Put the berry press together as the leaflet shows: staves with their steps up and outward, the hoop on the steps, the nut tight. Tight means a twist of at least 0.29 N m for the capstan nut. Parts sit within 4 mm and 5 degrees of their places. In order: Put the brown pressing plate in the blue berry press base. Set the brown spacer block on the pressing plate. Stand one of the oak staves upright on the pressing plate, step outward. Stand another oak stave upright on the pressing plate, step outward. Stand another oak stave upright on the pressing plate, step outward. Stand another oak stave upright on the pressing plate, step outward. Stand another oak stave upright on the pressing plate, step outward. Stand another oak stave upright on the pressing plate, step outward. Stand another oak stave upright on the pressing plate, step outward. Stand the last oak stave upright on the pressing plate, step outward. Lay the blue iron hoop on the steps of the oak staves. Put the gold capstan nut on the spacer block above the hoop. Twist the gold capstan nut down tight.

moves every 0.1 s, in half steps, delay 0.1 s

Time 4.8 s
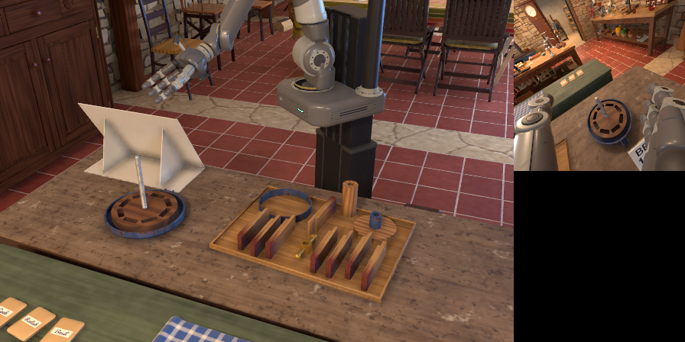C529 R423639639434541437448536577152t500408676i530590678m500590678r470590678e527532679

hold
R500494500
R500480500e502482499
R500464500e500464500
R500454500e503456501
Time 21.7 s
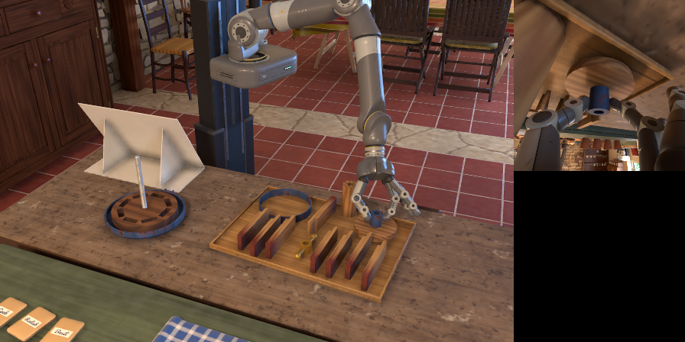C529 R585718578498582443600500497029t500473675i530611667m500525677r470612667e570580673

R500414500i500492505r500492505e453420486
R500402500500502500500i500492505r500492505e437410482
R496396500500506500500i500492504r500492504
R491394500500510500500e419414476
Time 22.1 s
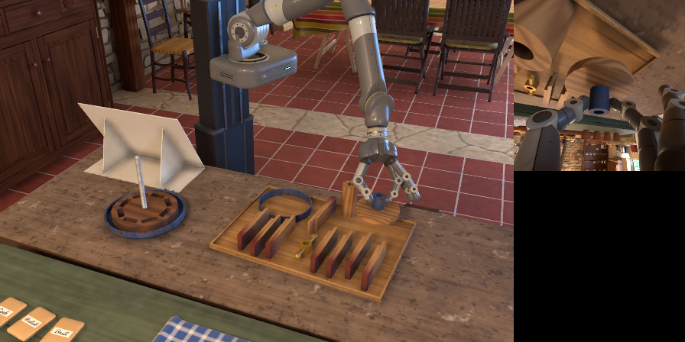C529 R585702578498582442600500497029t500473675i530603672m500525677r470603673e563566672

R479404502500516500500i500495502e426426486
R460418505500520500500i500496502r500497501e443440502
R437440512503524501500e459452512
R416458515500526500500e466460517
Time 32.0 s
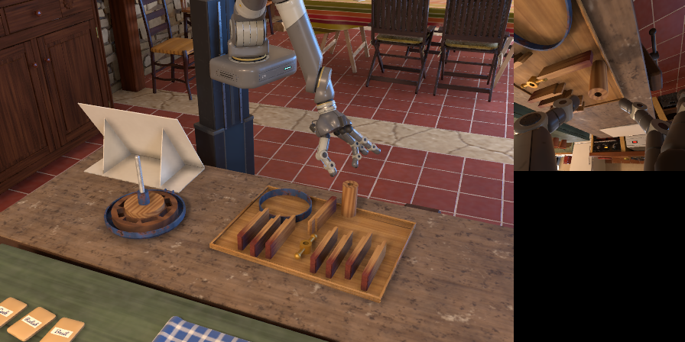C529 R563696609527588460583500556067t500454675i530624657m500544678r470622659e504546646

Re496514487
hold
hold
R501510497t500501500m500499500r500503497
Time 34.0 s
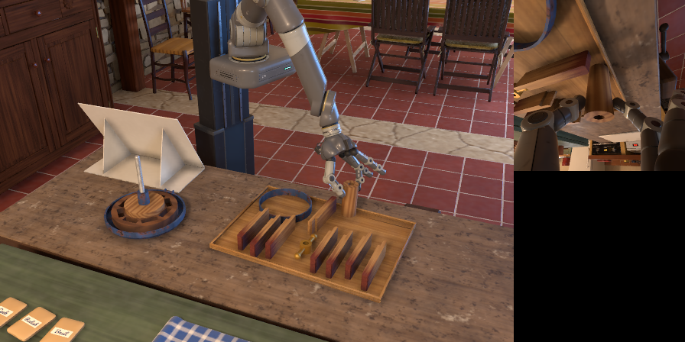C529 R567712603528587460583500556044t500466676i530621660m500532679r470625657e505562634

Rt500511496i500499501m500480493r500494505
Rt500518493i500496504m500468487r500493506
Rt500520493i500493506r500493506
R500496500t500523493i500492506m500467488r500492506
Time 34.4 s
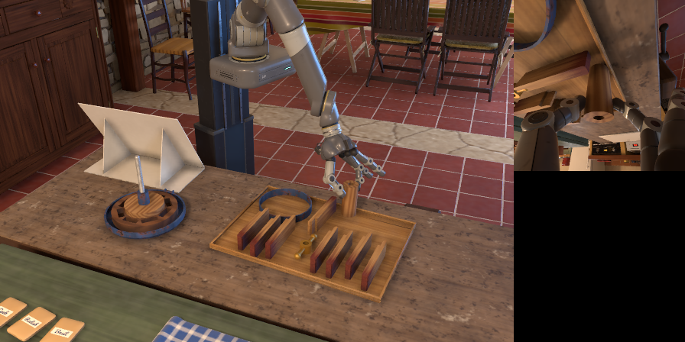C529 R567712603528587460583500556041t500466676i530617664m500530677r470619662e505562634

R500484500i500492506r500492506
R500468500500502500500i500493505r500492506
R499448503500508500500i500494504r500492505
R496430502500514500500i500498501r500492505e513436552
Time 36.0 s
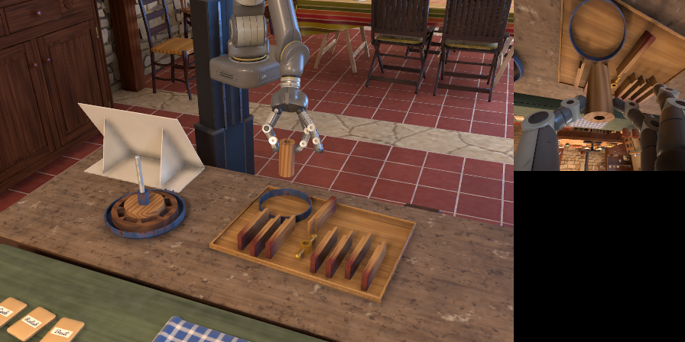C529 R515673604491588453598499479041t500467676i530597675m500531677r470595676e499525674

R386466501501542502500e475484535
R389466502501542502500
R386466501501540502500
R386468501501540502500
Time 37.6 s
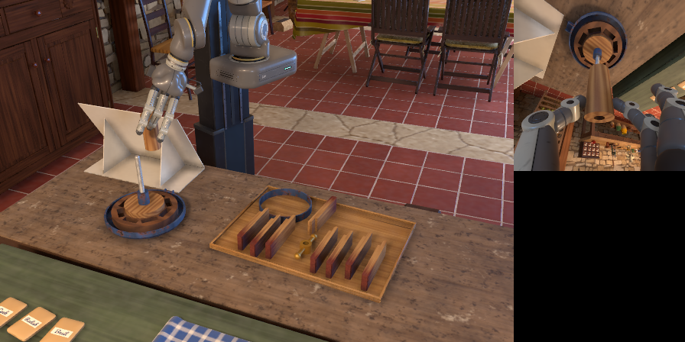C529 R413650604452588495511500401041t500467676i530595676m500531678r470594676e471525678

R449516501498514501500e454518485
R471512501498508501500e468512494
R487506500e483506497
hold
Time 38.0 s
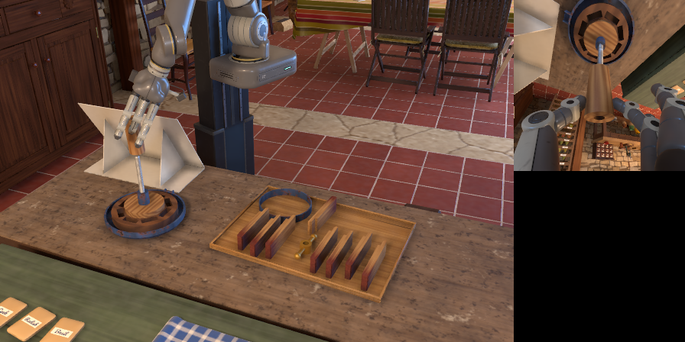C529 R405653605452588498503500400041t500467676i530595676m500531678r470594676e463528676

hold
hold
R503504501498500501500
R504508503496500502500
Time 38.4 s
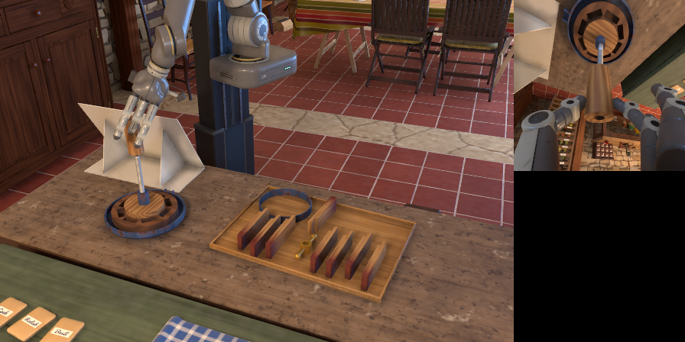C529 R405654605452587498503499400041t500467676i530595676m500531678r470594676e464528676

R504512503496500502500
R503516501496500502500
R503522501
R501530502
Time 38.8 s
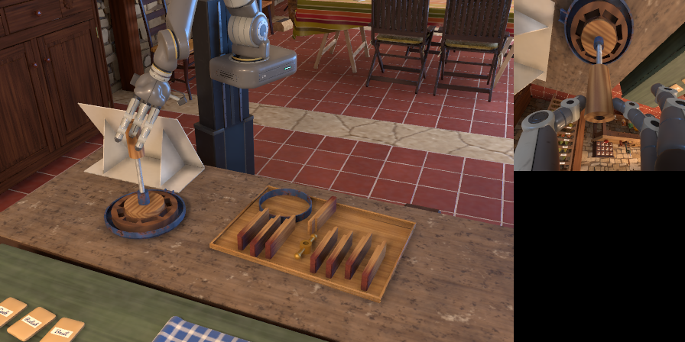C529 R405657605451587496503497400041t500467676i530595676m500531678r470594676e464528675

R500542500
R500554500
R502568499
R500574500
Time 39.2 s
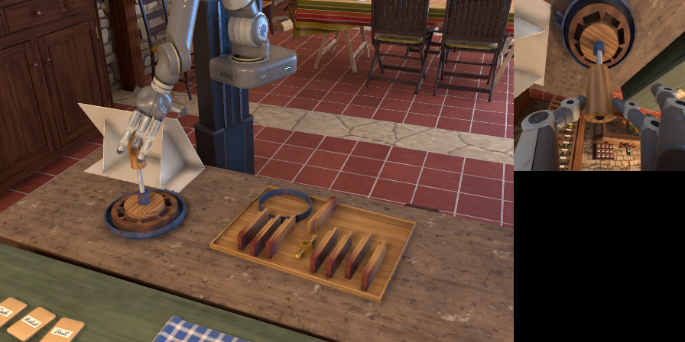C529 R405667605451587496503497400041t500467676i530595676m500531678r470594676e462532669

R501572502498500501500
R503566501
R503556501
R500544500
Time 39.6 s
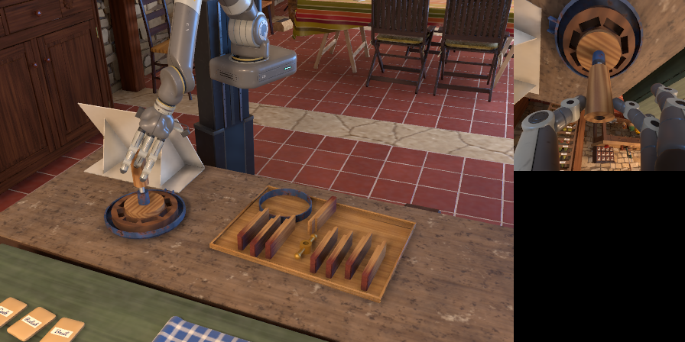C529 R405684605450587496503497400041t500467675i530595676m500531678r470594676e459541657

R500528500
R503514501
hold
R501500502
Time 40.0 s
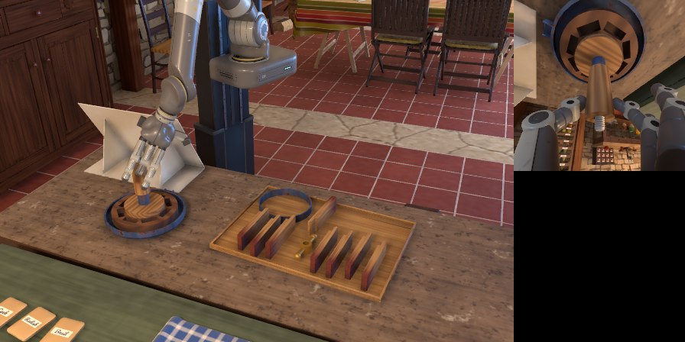C529 R405688605450587495503497400041t500467675i530595676m500531678r470594676e459544654

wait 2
Rt500511497m500482495
R500498500t500499500m500499500
Rt500498500m500501500
Rt500497500m500502500
Rt500497500m500503500
R501498502t500492500i500509496m500508500r500509496
R507490501t500490500i500517491m500510500r500517491
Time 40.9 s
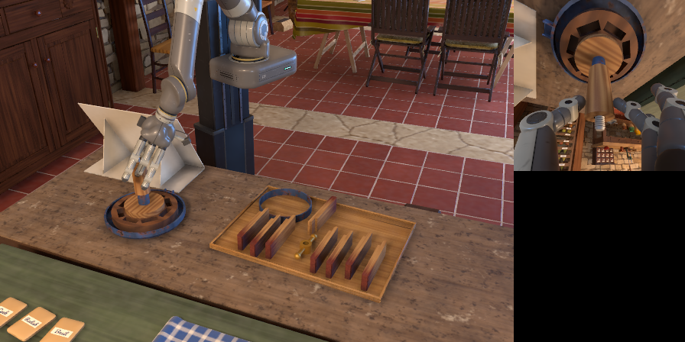C529 R405688605450587495503497400050t500463676i530596676m500536678r470596676e459543655

R514478502i500517491m500508500r500517490
R523460502t500495500i500516489r500516490
R530446503i500514490r500514490
R536438504i500512491r500512491
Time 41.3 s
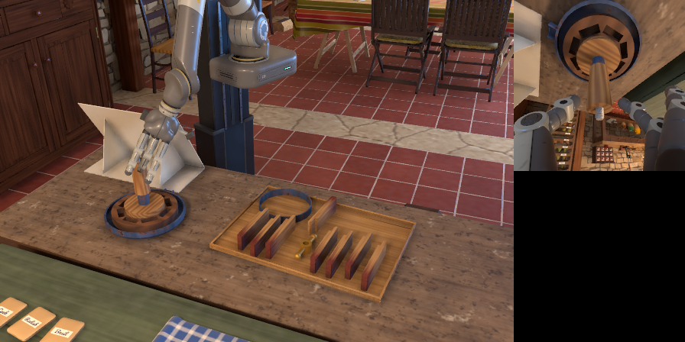C529 R410680605450587495503496400065t500455676i530616664m500543678r470617663e463538660

R537436502
R532444502i500503497r500504496
R526454503i500502498r500503497
R514474502r500503497
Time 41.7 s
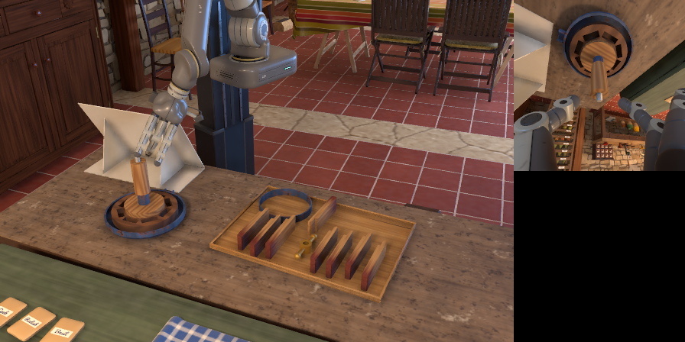C529 R417668606450587495504496400065t500455676i530622660m500543678r470621660e467530669

Ri500504496r500505496
hold
Rr500503497
Rt500499500i500502498m500491500r500496504
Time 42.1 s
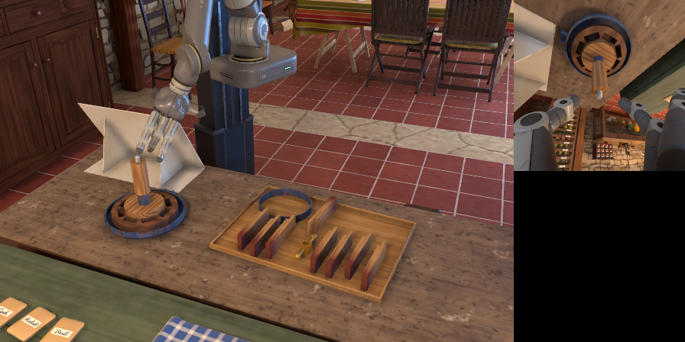C529 R418667606450587495503496400065t500455676i530622660m500543678r470625657e468530669

Ri500494505m500494502r500489509
Ri500490508m500491500r500488509
Rt500499500i500490508m500491500r500488509
Ri500488508m500489499r500488508
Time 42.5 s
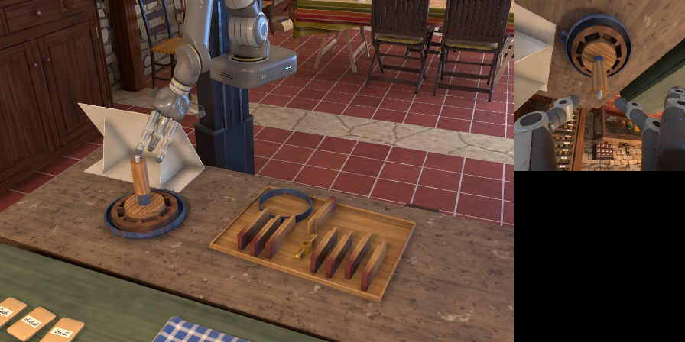C529 R418667606450587495503497400057t500454676i530612667m500534679r470613666e468530669

Ri500488508m500490499r500487508
Ri500487508m500490499r500487507
Ri500487507m500490498r500487507
Ri500487507m500491498r500487506
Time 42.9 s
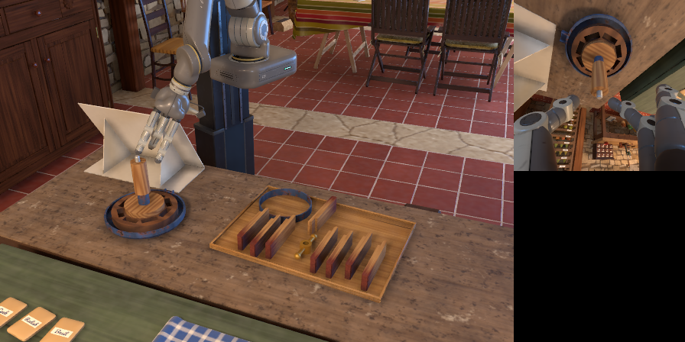C529 R418667606450587495503497400045t500454676i530598676m500522678r470598675e468530669

Ri500487506m500491498r500486506
Ri500486506m500491499r500486505
Ri500486505m500492499r500486505
Ri500486505m500492498r500486504
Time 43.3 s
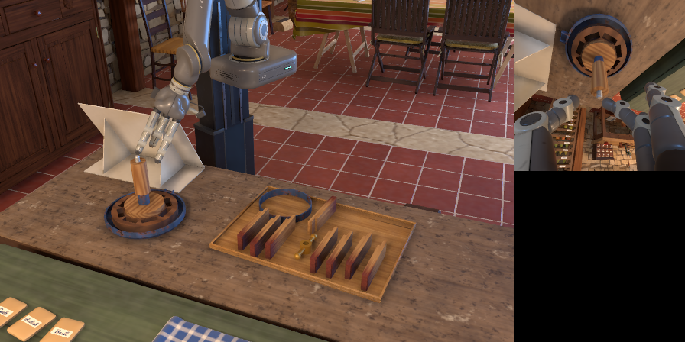C529 R418667606450587495503497400035t500454676i530582683m500512676r470582681e468530669

Ri500486504m500492498r500486504
Ri500486504r500486503
R504504498497502499500i500486503r500486503
R507508496495504498500i500485503r500486502
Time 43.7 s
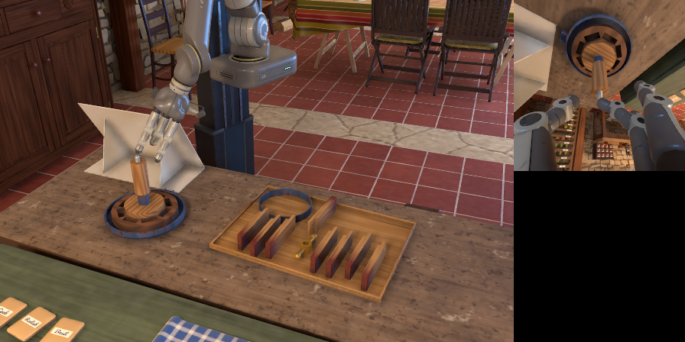C529 R418667606451587495503496400028t500454676i530566688m500505674r470566686e468530669

R508512494495506498500i500485502r500486502
R511514490492508497500i500485502r500486501
R516518487489510496500i500485501r500486500
R521522487488514495500i500486500r500486500e513508482
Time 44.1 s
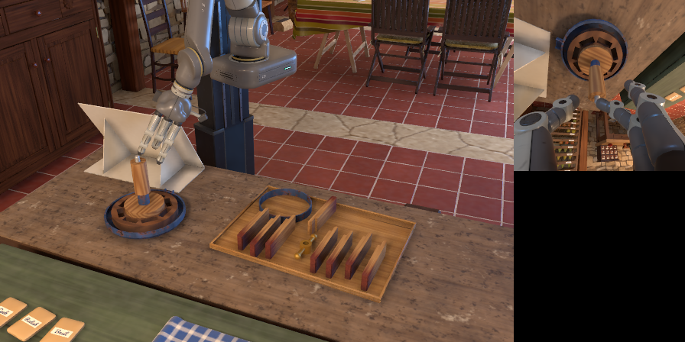C529 R420670604452587493497491400028t500453676i530551690m500504674r470552687e468531667

R522526487486516494500i500490500r500486499e516510479
R523528484484516495500i500492500r500486499e516510479
R526530485483518493500i500493499r500486498e516510479
R530532483482520491500r500486498e519512475
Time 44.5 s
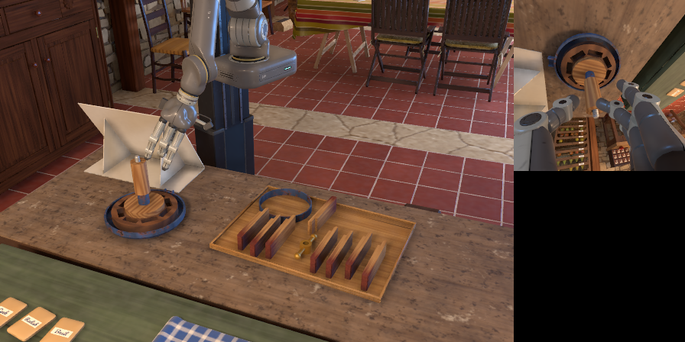C529 R426677600455589489482479404028t500453676i530537690m500504674r470533686e472534662

R534534483481522489500r500486497e522514473
R536534482480524487500i500496499r500486497e525514474
R538536483480526487500i500495499r500489497
R538536483480526487500i500495499r500492497
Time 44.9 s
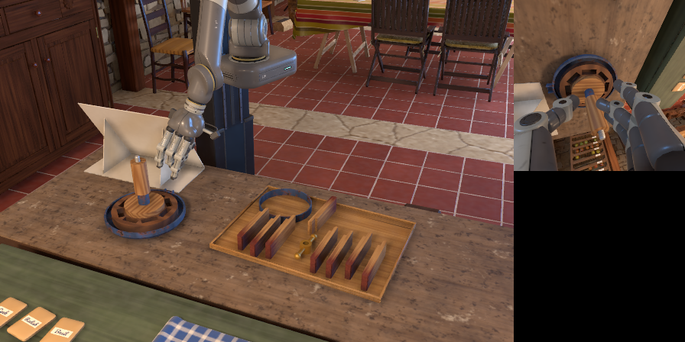C529 R434684596461590484463468413028t500453676i530531689m500504674r470517683e477537656

R541536484479528486500i500495499r500495497
R542536486479530484500i500496499r500496497
R543536487480530483500i500496499r500496497
R545534487482530482500i500497499r500496497
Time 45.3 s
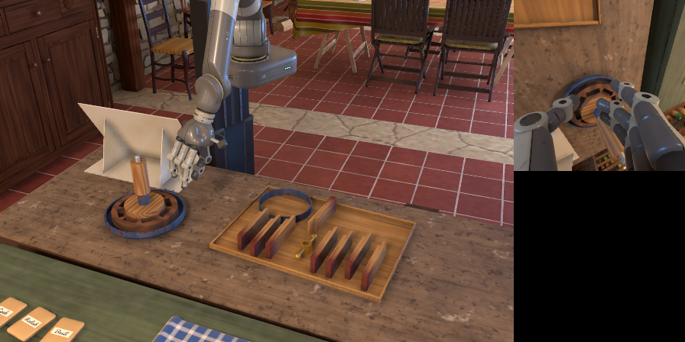C529 R443693593467592478440462429027t500454676i530526688m500504674r470511679e486542649

R546532488482532482500i500497499r500496497
R547530490482532482500i500497498r500496497
R547526490484532481500i500497498r500496497
R546524493486532480500i500497498e544522485
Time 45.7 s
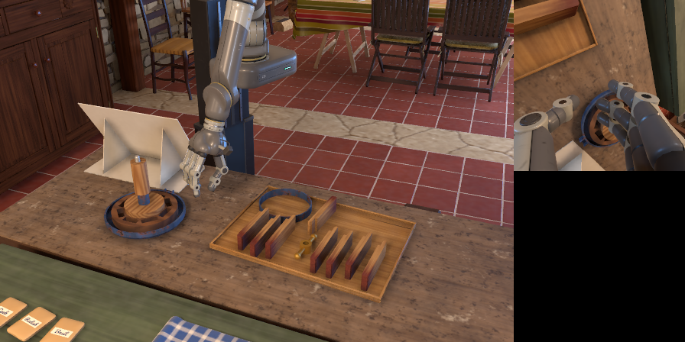C529 R454699590474593473420464452027t500454676i530522686m500504674r470506675e497547644

R544524494487532478500i500496498r500498498e555524486
R547520495487532479500i500495498e562526489
R545516495487532479500i500495498e562526494
R542514495489532479500i500496498e561526496
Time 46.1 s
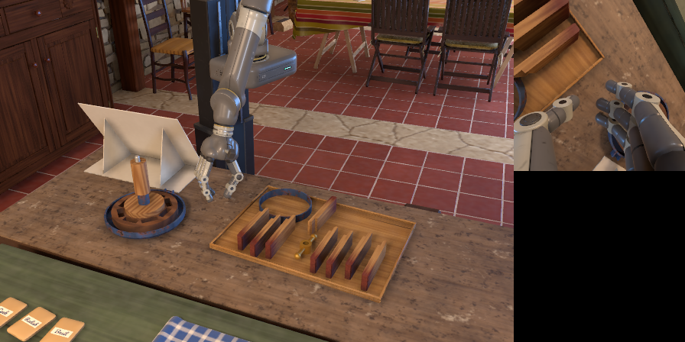C529 R463703589481593470407473474027t500454676i530518684m500504674r470504674e506551642

R540512495492532479500i500496498e559526497
R540508495493530481500i500497498e559524502
R541504497493530481500i500497498e558524504
R539504498496528482500i500497498e557522507
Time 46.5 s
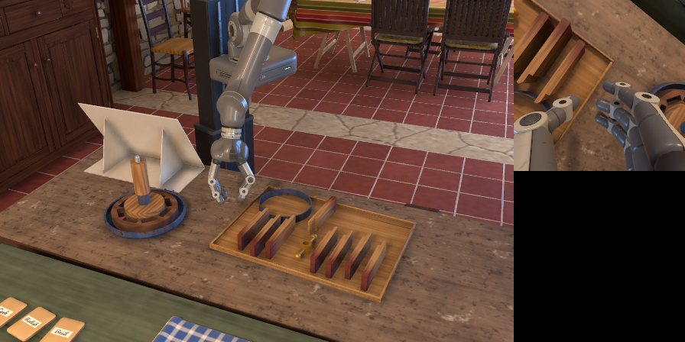C529 R473706588489594467401489501027t500454676i530513681m500504674r470504674e522558643

R538502496496526482500i500497498e554522509
R535500498496524484500i500497497e550522511
R533498499496524484500i500497497e547520512
R533496499497522486500i500497497e542518512
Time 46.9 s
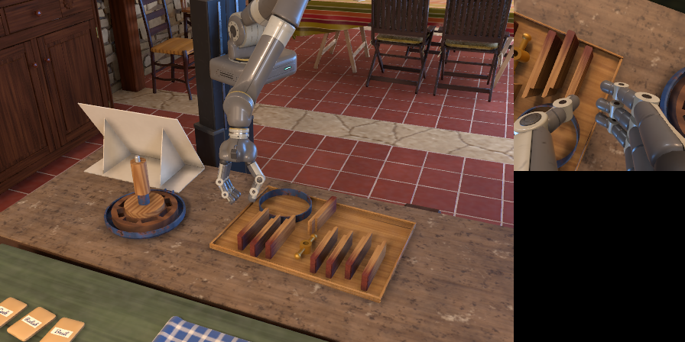C529 R480706588494594467402501518027t500454676i530509678m500504674r470504674e531561644

R530496498500520487500i500496497e538516512
R526496498500518487500i500496497e535516512
R524496499499516489500e530514512
R521496501500514491500e526512512
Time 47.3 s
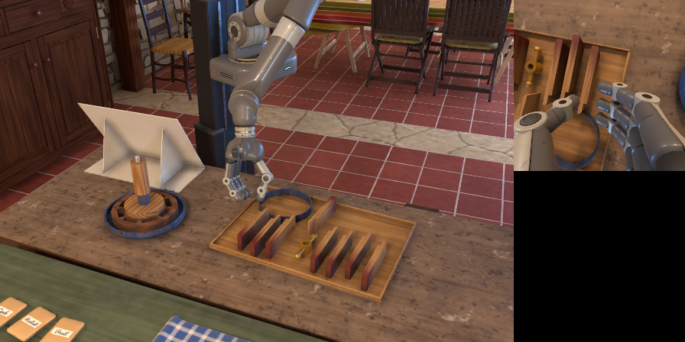C529 R487705587499594466406511533027t500454676i530505675m500504674r470504674e539565647

R518494500498512492500e523510511
R515496499499508494500e518508509
R511496499500506496500e514508506
R509498500500506496500e512506505
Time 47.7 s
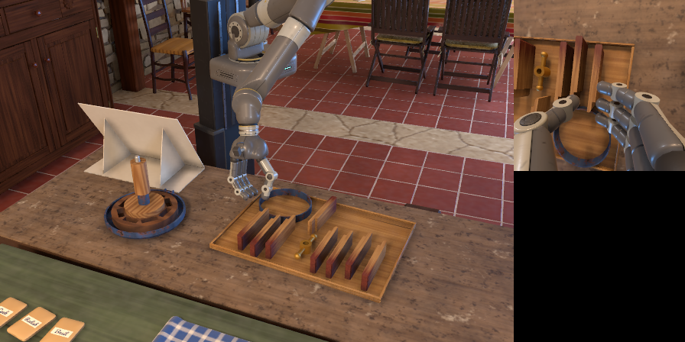C529 R491704587502594466410516541027t500454676i530504674m500504674r470504674e545567650

hold
hold
R500500500
hold
hold
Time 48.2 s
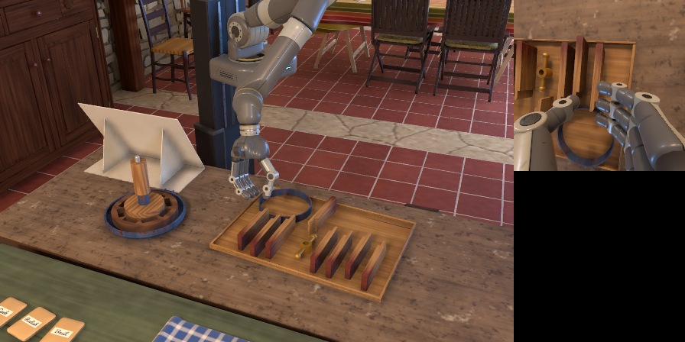C529 R492704587502594466411517542027t500454676i530504674m500504674r470504674e546568650

R500512500
R499528498
R501540497
R501548497
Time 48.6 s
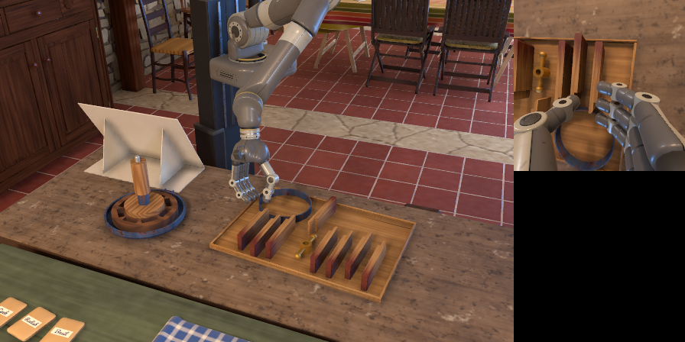C529 R492709587502594466411517542027t500454676i530504674m500504674r470504674e546573648

R501548497
R500544500
R500538500
R498534501
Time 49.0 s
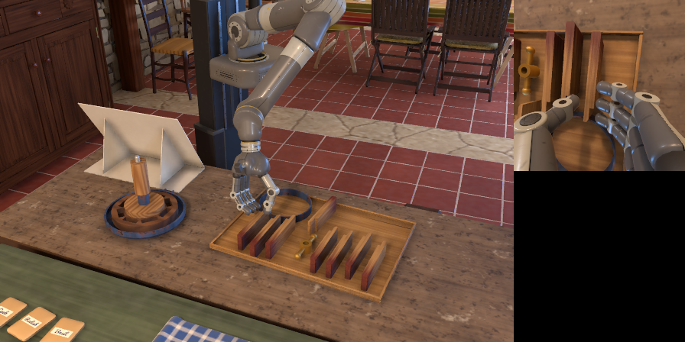C529 R492718587502594466411517542027t500454676i530504674m500504674r470504674e547580645

R498530501
R496526502
R496520504
R497514504
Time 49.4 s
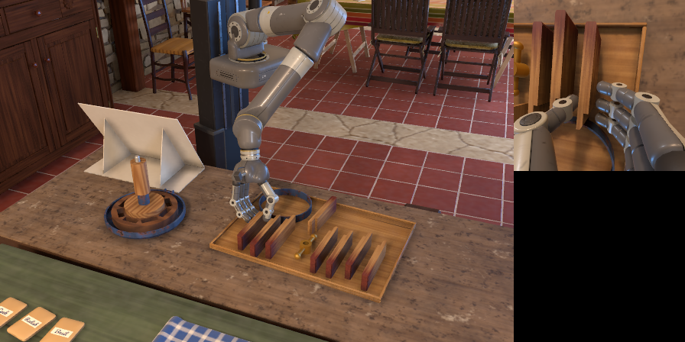C529 R491725587502594466411517542027t500454676i530504674m500504674r470504674e548587642

R498508501
hold
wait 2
Rt500506500m500489494
hold
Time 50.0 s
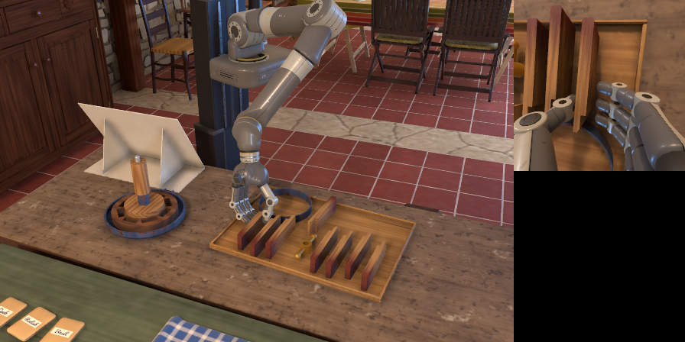C529 R491726587502594466411517542027t500454676i530504674m500504674r470504674e548589642

Rm500489493
Rm500489493
Rt500504500m500489493
Rt500506500m500489493
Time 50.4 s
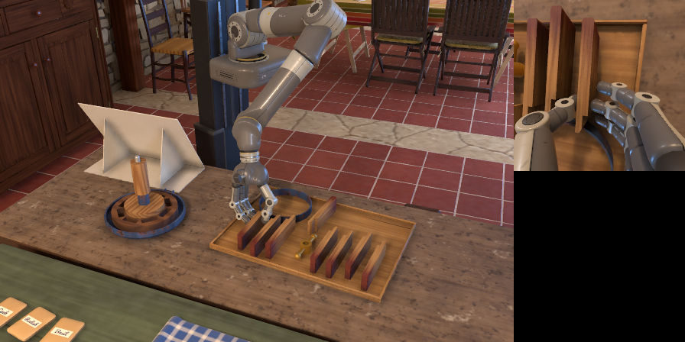C529 R491726587502594466411517542013t500457676i530504674m500494668r470504674e548589642

Rt500509499m500489492
Rt500512499
Rt500514498
Rt500516497
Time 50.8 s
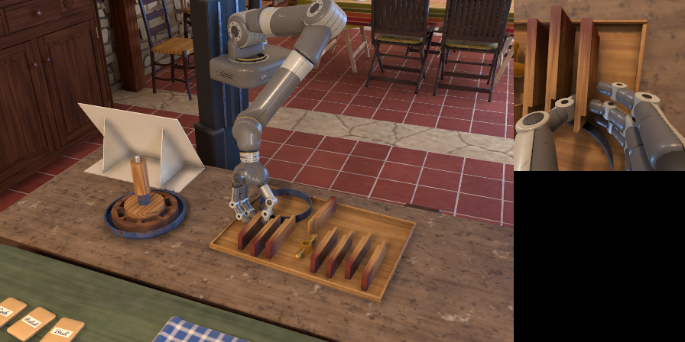C529 R491726587502594466411517542012t500457676i530504674m500493667r470504674e548589642

hold
hold
R500488500t500500499
R499476498m500493495
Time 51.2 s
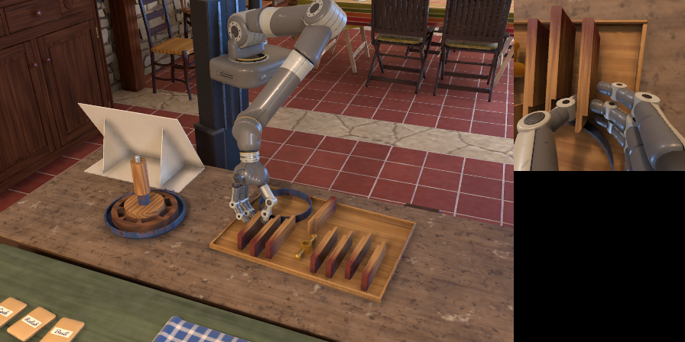C529 R491726587502594466411517542012t500459676i530504674m500494668r470504674e548588642

R498466496
R497458495m500495497
R496450491
R493446486502500499500
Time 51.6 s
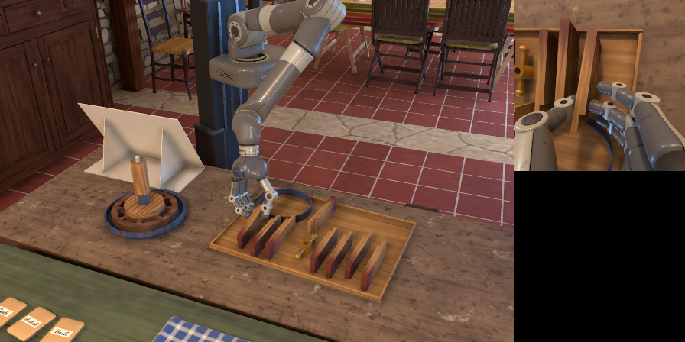C529 R490717586502594466411517542013t500455676i530504674m500492666r470504674e546579644

R488442481
R487438478502500499500
R486430476504500498500
R487424475e479450517
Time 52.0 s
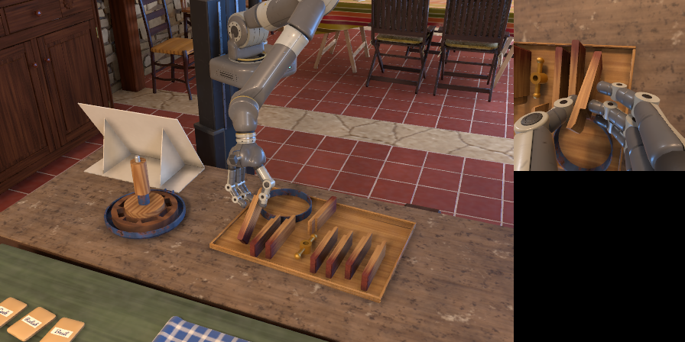C529 R488706583502594467411517542013t500455676i530504674m500492666r470504674e542571646

R487424475502500499500e486456521
R490428480502500499500e485462519
R490438485504500498500
R494450487
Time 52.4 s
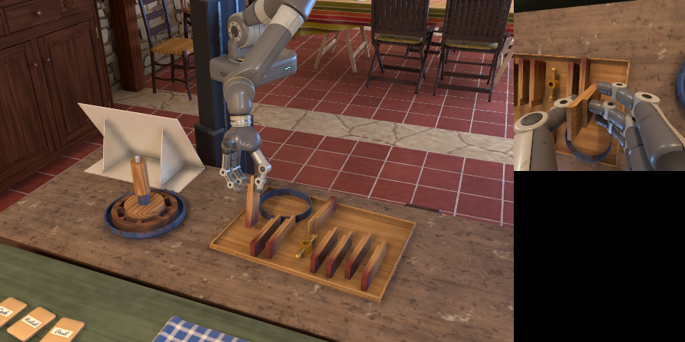C529 R486690578503595468411517543013t500455676i530504674m500492666r470504674e538560650

R496472493
hold
hold
hold
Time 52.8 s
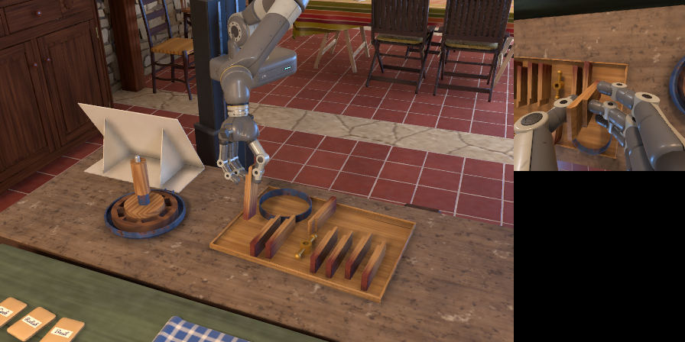C529 R485683576504595470411517543013t500455676i530504674m500492666r470504674e537557652

R473498500502494499500m500495497
R443494502504488500500t500503499m500494496
R413492501504484500500
R398492502504480500500
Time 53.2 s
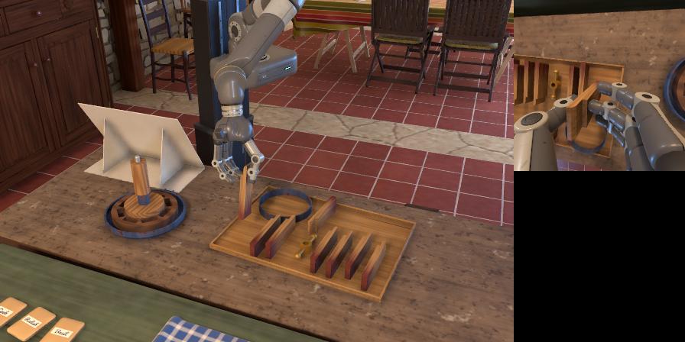C529 R477682576505596472409516538013t500455676i530504674m500491666r470504674e529556647

R387492503506478499500t500503499
R378490503506476499500m500494496
R377492504506476499500
R377492504506476499500
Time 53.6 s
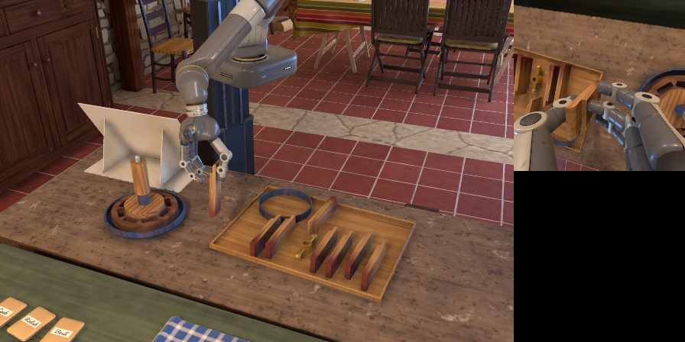C529 R451681577510597478404515522013t500454675i530504674m500490665r470504674e508558638

R378490503506476499500
R378490503504476500500e402530475
R378492503504476500500
R381494504504476498500
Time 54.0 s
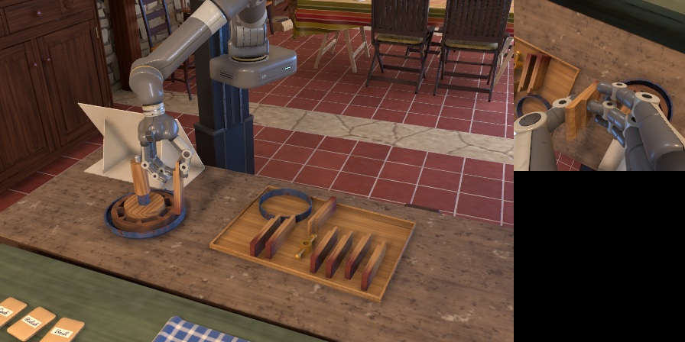C529 R428679577513598484401514506013t500454675i530504674m500490665r470504674e491562633

R379494505504476498500
R380494506504476498500
R383498512504476498500
R388504518504476498500
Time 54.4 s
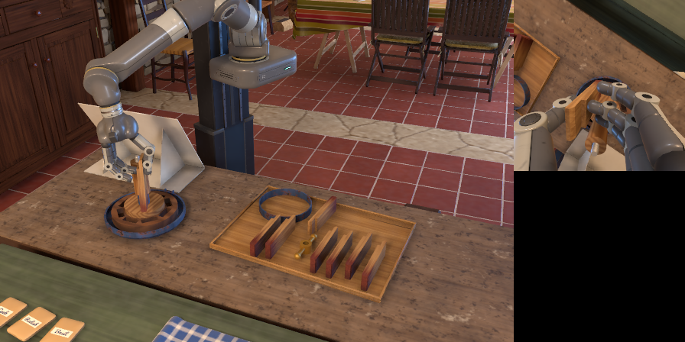C529 R398678578517598492402516486013t500454675i530504674m500490665r470504674e461574631

R395514528504476498500
R410522534504478498500
R438530533502482499500
R468534530502486499500
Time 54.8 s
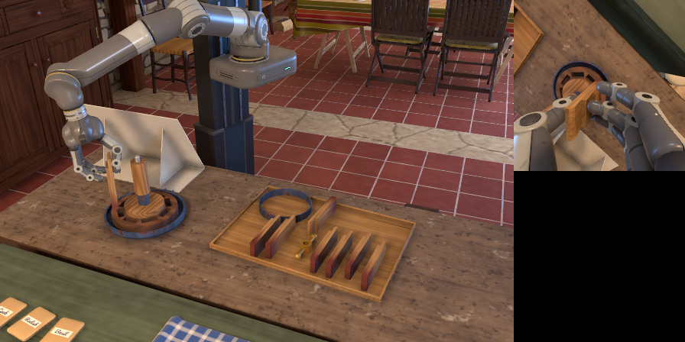C529 R376682584520598499407519469013t500454675i530504674m500490665r470504674e442587635

R501534524500492500500
R521532521501496502500
R532526515e532488484
R530520512e529490486
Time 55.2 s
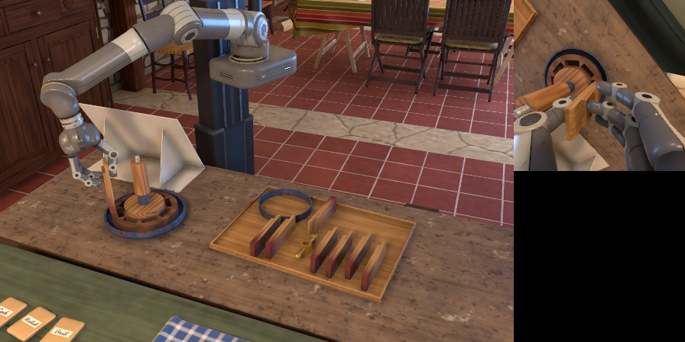C529 R377690589520598501409519464013t500454675i530504674m500490665r470504674e444587634

R524514508e520492490
R514508506500500500500
hold
R503500501
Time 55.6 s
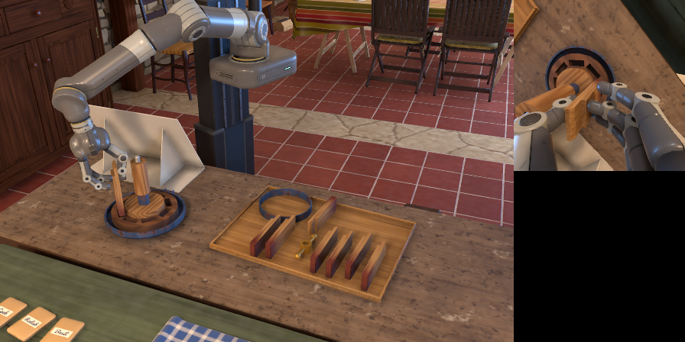C529 R381692591520598500408518464013t500454675i530504674m500490665r470504674e447585633

hold
hold
Rt500507501m500499497
Rt500512501m500494495
